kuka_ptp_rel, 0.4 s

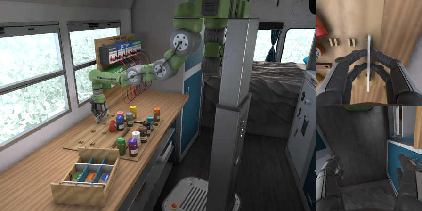R joints 80 -17 76 57 111 158 30, 150 -595 170, 0 0 -100, 100 2 0, 126, tips 18 -74 147, 18 74 147, -18 74 147, -18 -74 147. L joints 1 37 24 26 147 105 -19, 651 209 48, 0 0 -100, 96 27 0, 2, tips 18 7 148, 18 -11 147, -18 -10 148, -18 9 146. Torso joints 709. Base. Camera -350 1139 634, 48 -79 -37, -85 -52 0

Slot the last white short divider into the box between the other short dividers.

L: PTP_REL {A1 0.02, A2 -1.27, A3 2.14, A4 0.57, A5 -0.96, A6 1.99, A7 -0.97}
L: GRIP(0.0)
L: SET_thumb({thumb_x 0.0, thumb_y -11.9, thumb_z -5.2})
L: SET_index({index_x 0.0, index_y 12.9, index_z -6.8})
L: SET_middle({middle_x 0.0, middle_y 15.1, middle_z -7.4})
L: SET_ring({ring_x 0.0, ring_y -12.7, ring_z -7.3})
